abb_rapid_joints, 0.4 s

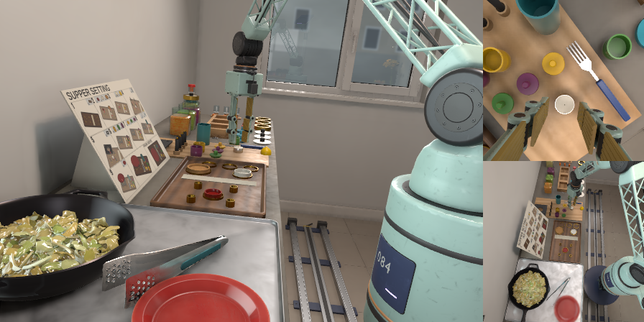R joints 69 46 95 1 40 -10, 328 -769 72, 1 2 -100, -86 -50 -1, 52. Torso joints 145. Base. Camera 596 599 385, -20 -94 -28, -98 18 9
MoveAbsJ [69.1,45.6,95.0,1.1,40.1,-10.2], vmax, fine, tool0;
g_MoveTo 51.9;
Set_torso [144.9];
Set_base [0.0,0.0,0.0];

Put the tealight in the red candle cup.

MoveAbsJ [68.9,45.5,95.5,0.1,39.1,-9.3], vmax, fine, tool0;
Set_base [0.1,0.2,0.0];
